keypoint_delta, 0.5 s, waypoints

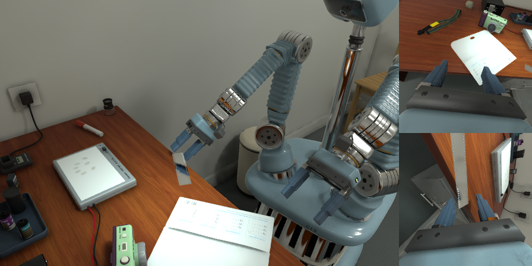R -61 589 802, -71 65 -28, -60 -76 -25, 50. L 217 493 479, -69 57 -44, -54 0 84, 79. Camera 1354, 0 54 84, 100 1 0

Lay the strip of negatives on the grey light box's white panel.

R506514511499507488483451472 L500500500
